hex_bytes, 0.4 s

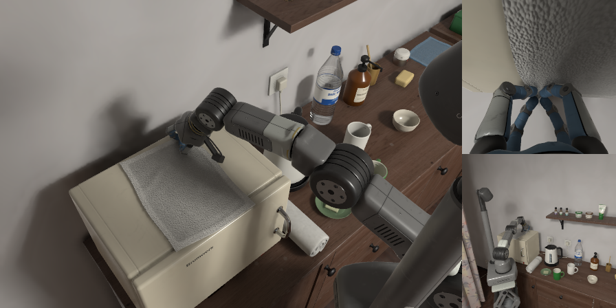R -122 735 696, -41 81 42, -91 -41 -9, 10, tips 0 -13 118, 10 0 117, 0 11 118, -11 0 117. Camera 1891, 0 75 66, 100 0 0

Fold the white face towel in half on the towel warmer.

8327DB809800800800FFF8008507E57A88007CD8007AC7DD8498007E0
